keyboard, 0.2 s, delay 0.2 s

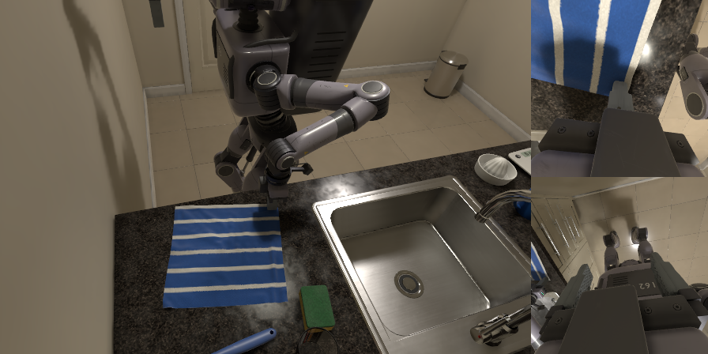R -288 403 985, 0 100 0, -29 0 96, 94. L 75 753 576, -2 100 0, -16 -1 99, 0. Camera 1677, 5 74 67, 100 -7 0

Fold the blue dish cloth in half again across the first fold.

L> a2 r12 s2 z28
